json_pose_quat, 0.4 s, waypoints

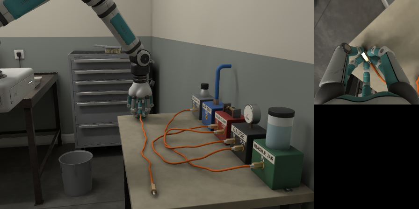R 564 306 17, 0 8 -100, -9 -99 -8, 24, tips 0 -25 146, 16 -5 145, 10 14 146, -11 15 145, -16 -5 145. Base. Camera 410 -897 384, 18 95 -26, 98 -19 0
{"arm": {"position": [0.564, 0.306, 0.017], "rotation": [0.041, -0.998, 0.046, 0.002], "gripper": 0.024, "thumb": [0.000, -0.025, 0.146], "index": [0.016, -0.005, 0.145], "middle": [0.010, 0.014, 0.146], "ring": [-0.011, 0.015, 0.145], "little": [-0.016, -0.005, 0.145]}, "base": [0.000, 0.000, 0.000]}

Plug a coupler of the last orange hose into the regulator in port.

{"arm": {"position": [0.563, 0.300, 0.024], "rotation": [0.275, -0.960, 0.044, -0.012], "gripper": 0.020, "thumb": [0.000, -0.023, 0.145], "middle": [0.009, 0.013, 0.145], "ring": [-0.009, 0.014, 0.145], "little": [-0.016, -0.005, 0.144]}}
